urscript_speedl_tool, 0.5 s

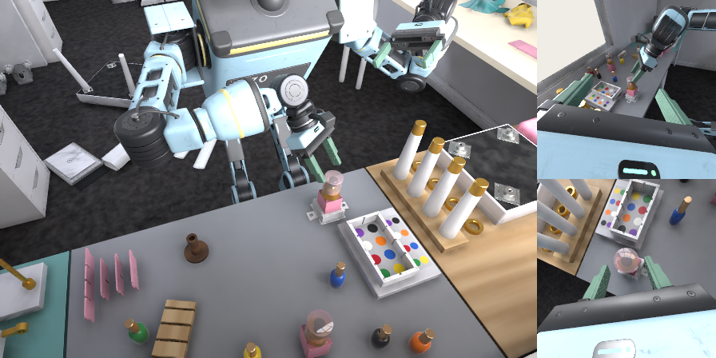R 133 581 543, 47 81 -35, -61 1 -80, 60. L 305 412 730, -58 26 -77, -69 34 64, 110. Base. Camera 737, -1 75 66, 100 2 0

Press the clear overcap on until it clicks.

speedl(in_tool([-0.001, -0.002, -0.168, 0.00, 0.00, 0.00]), a=5) # right
rq_move(115) # right
speedl(in_tool([0.000, 0.000, 0.000, 0.00, 0.00, 0.00]), a=5) # left
rq_move(0) # left
set_base([0.000, 0.000, 0.000])
